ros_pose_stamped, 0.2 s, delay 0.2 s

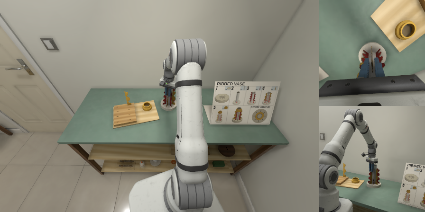R 631 -147 949, 1 0 -100, 67 74 1, 13. Camera 1 125 1525, 66 -22 -71, -31 -95 0
pose: {position: {x: 0.6313, y: -0.1465, z: 0.9490}, orientation: {x: 0.359, y: 0.933, z: 0.002, w: 0.004}}
gripper: {position: 0.0135}

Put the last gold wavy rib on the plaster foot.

pose: {position: {x: 0.6351, y: -0.1272, z: 1.0017}, orientation: {x: 0.287, y: 0.958, z: 0.002, w: 0.005}}
